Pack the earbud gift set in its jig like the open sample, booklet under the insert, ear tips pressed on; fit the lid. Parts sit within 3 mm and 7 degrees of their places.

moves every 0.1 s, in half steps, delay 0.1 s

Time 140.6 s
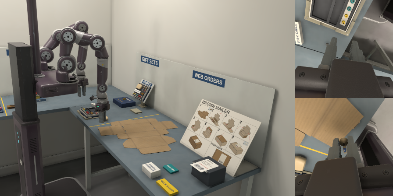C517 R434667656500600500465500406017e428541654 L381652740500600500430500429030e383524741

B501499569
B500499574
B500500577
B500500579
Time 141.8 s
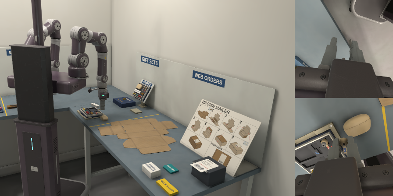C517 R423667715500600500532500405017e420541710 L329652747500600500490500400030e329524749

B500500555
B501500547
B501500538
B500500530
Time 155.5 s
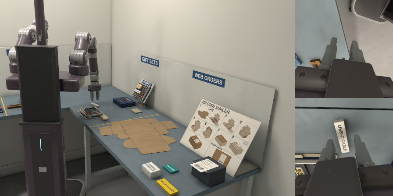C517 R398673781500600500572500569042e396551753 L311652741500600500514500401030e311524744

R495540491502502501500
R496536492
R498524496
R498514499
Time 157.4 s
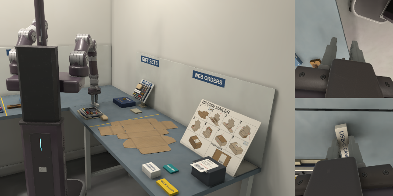C517 R398679779500600501573500568021e396557754 L311652741500600500514500401030e311524742

R494460462500512500500
R493448438500518500500
R489450417500520500500
R488460403497520500500
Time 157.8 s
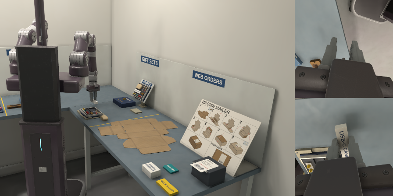C517 R397669770500600501580499560021e396547749 L311652741500600500514500401030e311524742

R487476395497516500500
R487490395499510502500e492484445 Le502500501
R486510402e493508425 Le503500502
R489524414e493526423 Le503500502
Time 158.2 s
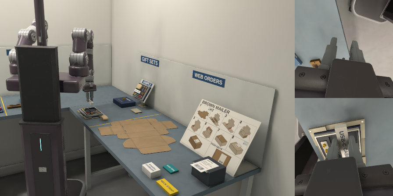C517 R394666748500600501585500552021e394539740 L311652741500600500514500401030e311524743

R493528441e495530445 Le502500504
R496522466
R498512486
hold
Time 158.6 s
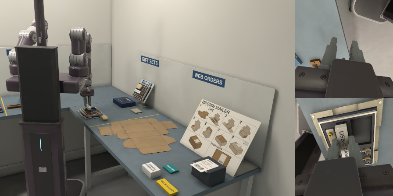C517 R393671737500600500585500552021e393544727 L311652741500600500514500401030e311524743

hold
hold
R500508497495500496500
R502520494489500494500
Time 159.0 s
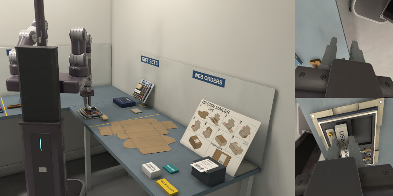C517 R393671737500600500585500552021e393545727 L311652741500600500514500401030e311524743

R502522497491500495500e493520576
R500516500e495516535
R498508499
R498504499
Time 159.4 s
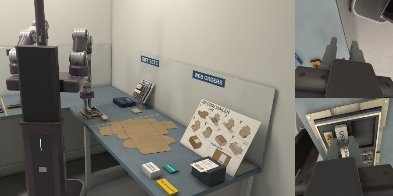C517 R393676737503600495585501552021e392548742 L311652742500600499514500401030e311524744

R500506500506500502500
R502510497509500505500
R502506497508500503500
hold
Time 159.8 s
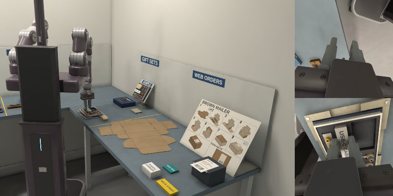C517 R393677737500600499585500552021e393550738 L311652741500600500514500401030e311524744

hold
R500500500
R500500500500500500510
R501500498500500500504
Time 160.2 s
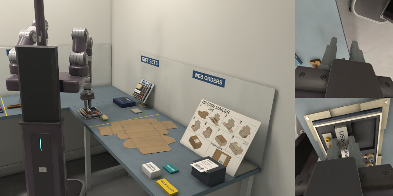C517 R393677737500600500585500552022e393550737 L311652741500600500514500401030e311524744

R500498497
R500488497
R500478497500502500500
R505474497500510500500
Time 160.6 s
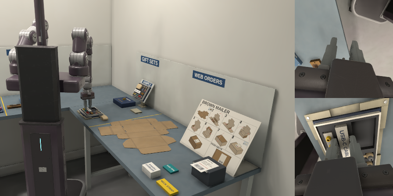C517 R393676737500600500585500552025e393549736 L311652741500600500514500401030e311524744

R515472497500520500500
R541468494500540500500
R566466491500558500540
R582470484500570500540
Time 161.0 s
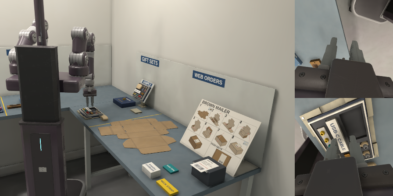C517 R399670736500600500595500532025e397543734 L311652741500600500514500401030e311524744

R589476471500578500540
R586484453498580499530
R575490437498580499500
R561496423500580497500
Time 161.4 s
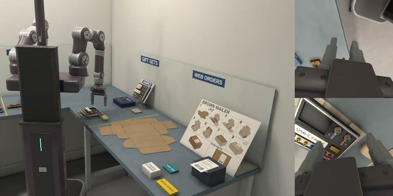C517 R417665729499600500597501476090e414538728 L311652741500600500514500401030e311524744

R547504412500578497500
R537512415498574499500e568514447
R533516424498568499500
R525516446498550499500
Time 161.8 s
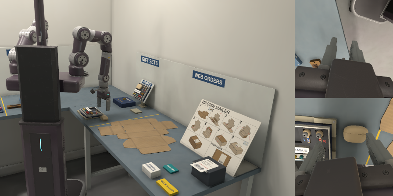C517 R427667711499600500569501428090e429539714 L311652741500600500514500401030e311524744

R518514468498530499500
R508508486498514499500
R501502496e500504503 Le497500485
hold
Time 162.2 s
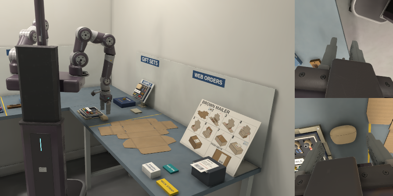C517 R431669706499600500553500415090e435542707 L311652741500600500514500401030e311524745

hold
hold
R496522499501502498486
R493546499
